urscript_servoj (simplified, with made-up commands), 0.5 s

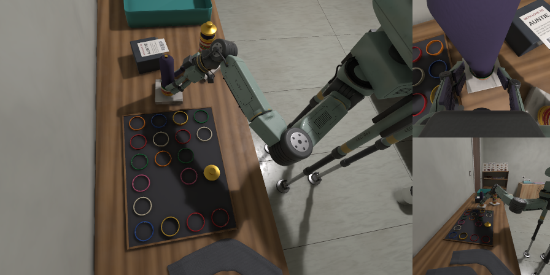R joints -37 96 80 110 115 75 125, 816 -191 90, 63 -19 -75, -34 -94 -5, 68. Torso joints 560. Base. Camera 881 383 841, -17 -39 -91, -98 20 9
servoj([-0.6506, 1.6822, 1.3945, 1.9260, 2.0135, 1.3119, 2.1747])
rq_move(111)
set_torso([0.560])
set_base([0.000, 0.000, 0.0000])

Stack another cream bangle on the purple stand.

servoj([-0.9624, 1.6334, 1.3237, 2.1848, 1.9288, 1.2821, 2.3383])
set_base([0.000, 0.000, 0.0001])
